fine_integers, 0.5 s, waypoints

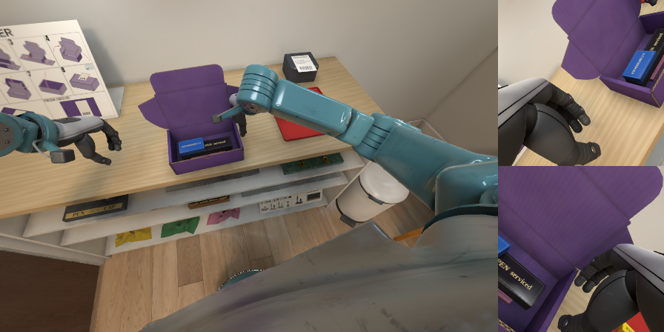R 548 -162 101, 0 0 -100, 99 -13 0, 45, tips 15 18 124, 21 77 125, 4 79 125. L 544 176 146, 0 0 -100, -88 47 0, 26, tips 15 -26 125, 21 -67 125, 4 -67 126. Base. Camera 156 -27 528, 49 -21 -85, -39 -92 0
54762,-16218,10092,23577,20732,3,4491,1520,1798,12429,2120,7693,12510,417,7885,12527,54392,17597,14603,-16118,26954,41,2589,1490,-2634,12462,2111,-6712,12541,446,-6733,12560,0,0,0

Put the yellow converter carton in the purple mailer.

53740,-31849,9559,23916,20390,-33,3346,1522,2383,12432,2087,7058,12507,418,7241,12525,54388,17611,14569,-16120,26949,58,2590,1507,-2630,12479,2108,-6776,12572,443,-6652,12477,6,-15,3
